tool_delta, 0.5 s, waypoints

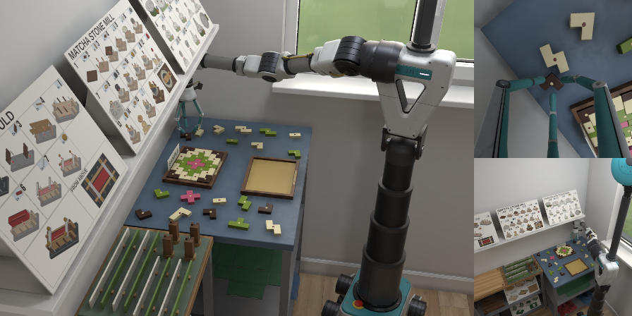R -209 1276 2159, 0 100 -1, 32 -1 -95, 39, tips 0 -26 199, 22 13 199, -22 13 199. Base. Camera 2198, 0 55 83, 100 0 0

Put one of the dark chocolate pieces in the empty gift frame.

R497499509500500502501t500501500i501501500m499501500 B500500500
